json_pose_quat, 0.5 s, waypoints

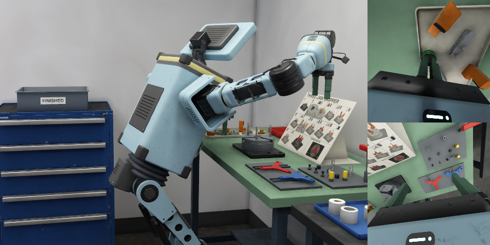R 462 -401 309, 1 0 -100, -27 -96 0, 110. L 409 326 31, -1 1 -100, 38 93 0, 7. Base. Camera -665 -1852 487, 35 92 -17, 93 -36 1
{"right": {"position": [0.462, -0.401, 0.309], "rotation": [0.001, -0.991, 0.134, -0.003], "gripper": 0.110}, "left": {"position": [0.409, 0.326, 0.031], "rotation": [0.004, -0.193, -0.981, -0.002], "gripper": 0.007}, "base": [0.000, 0.000, 0.000]}

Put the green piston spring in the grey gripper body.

{"left": {"position": [0.410, 0.320, 0.143], "rotation": [0.001, -0.199, -0.980, -0.002], "gripper": 0.010}}
